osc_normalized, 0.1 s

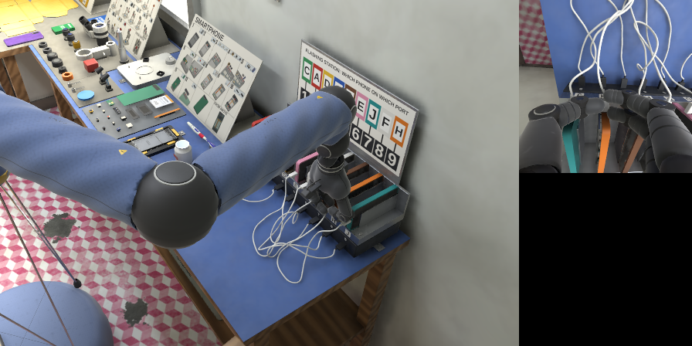R 778 -614 112, 19 8 -98, 0 100 8, 0, tips 0 -13 159, 15 6 161, -15 14 162. Base. Camera 107 -1206 1001, 45 60 -66, 81 -59 1

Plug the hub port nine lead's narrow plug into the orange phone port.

[0.000, -0.003, 0.000, 0.000, 0.000, 0.000, 1.00, 0.000, 0.000, 0.000, 0.000, 0.000, 0.000, 0.000, 0.000, 0.000, 0.000, 0.000, 0.000]
